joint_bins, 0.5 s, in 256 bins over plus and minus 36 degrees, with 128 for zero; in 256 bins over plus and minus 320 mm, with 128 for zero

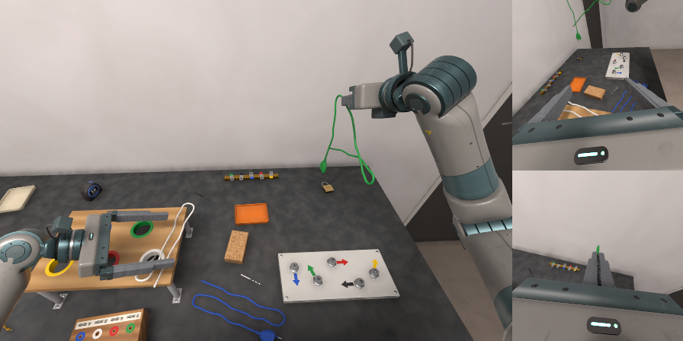R joints 52 37 -21 128 -144 99 35, 688 -275 484, 86 9 -50, 10 -99 0, 4. L joints -5 41 6 127 -84 69 -47, 451 207 246, 28 -87 -41, -95 -31 0, 128. Torso joints 829. Base. Head -3 43. Camera 137 -4 760, 73 -4 -68, -5 -100 0

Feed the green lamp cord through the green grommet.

133 134 121 128 132 125 135 0 128 128 128 128 128 128 128 255 128 128 128 128 128 128
